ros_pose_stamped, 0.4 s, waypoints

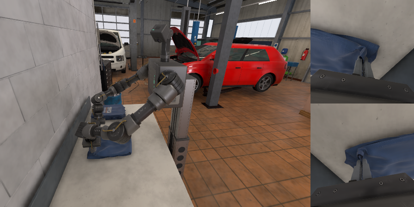R 557 -117 62, 3 34 -94, -100 0 -4, 5. L 558 94 63, 3 -34 -94, 100 0 4, 4. Base. Camera 330 976 805, -21 -89 -40, -98 21 4
right_pose: {position: {x: 0.5572, y: -0.1167, z: 0.0624}, orientation: {x: -0.698, y: 0.694, z: 0.111, w: 0.136}}
right_gripper: {position: 0.0047}
left_pose: {position: {x: 0.5582, y: 0.0936, z: 0.0628}, orientation: {x: 0.699, y: 0.693, z: -0.110, w: 0.134}}
left_gripper: {position: 0.0042}
base: {forward: 0.0000, left: 0.0000, turn_left: 0.000}

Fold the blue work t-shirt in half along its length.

right_pose: {position: {x: 0.5575, y: -0.1168, z: 0.0634}, orientation: {x: -0.698, y: 0.694, z: 0.111, w: 0.135}}
right_gripper: {position: 0.0000}
left_pose: {position: {x: 0.5578, y: 0.0940, z: 0.0635}, orientation: {x: 0.699, y: 0.693, z: -0.110, w: 0.134}}
left_gripper: {position: 0.0000}
base: {forward: 0.0001, left: 0.0000, turn_left: 0.000}
